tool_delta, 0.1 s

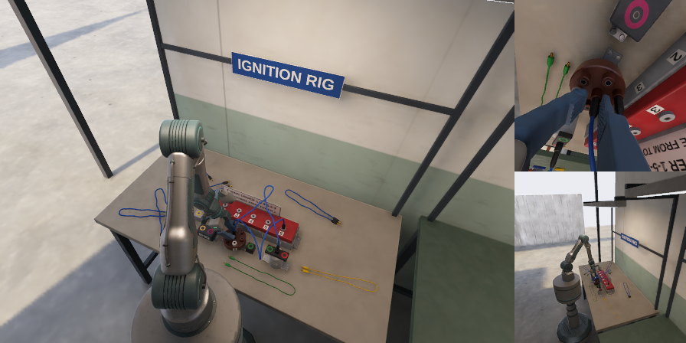R -91 1085 687, 42 90 -3, 18 -5 98, 22. Base. Camera 1179, 1 71 70, 100 -2 0

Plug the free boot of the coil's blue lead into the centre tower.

R496502488500500500499
